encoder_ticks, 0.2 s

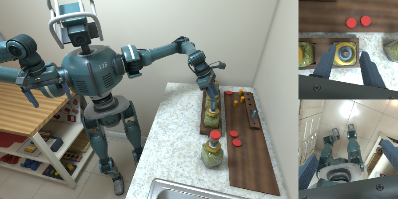R joints 144 41 -102 110 -44 99 -111, 320 -147 396, 0 0 -100, 0 -100 0, 110. L joints 86 102 -75 118 -109 85 60, 365 537 223, 34 33 -88, 70 -72 0, 42. Torso joints 486. Base. Camera 937 93 761, -77 16 -61, 29 95 -11
3683,2510,883,3301,1544,3171,781,110,3022,3205,1199,3392,813,3020,2733,42,486,0,0,2048

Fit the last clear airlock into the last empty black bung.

3683,2509,883,3301,1544,3171,781,110,3028,3195,1227,3343,823,3045,2700,46,486,0,0,2048
